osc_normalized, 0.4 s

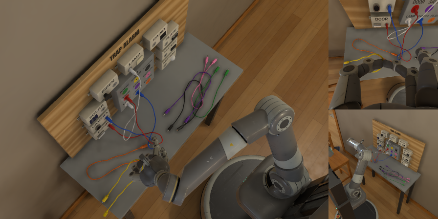R 504 388 180, 67 -5 -74, -3 -100 3, 0, tips 0 -12 159, 30 95 177, 0 7 162, -30 95 176. Base. Camera 234 574 1490, 26 -28 -92, -70 -71 3

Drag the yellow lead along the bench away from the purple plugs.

[0.000, -0.341, -0.286, 0.000, 0.000, -0.138, 1.00, 0.000, -0.003, 0.006, 0.000, 0.000, 0.000, 0.000, 0.009, 0.006, 0.000, 0.000, 0.000, 0.000, 0.000, 0.000]
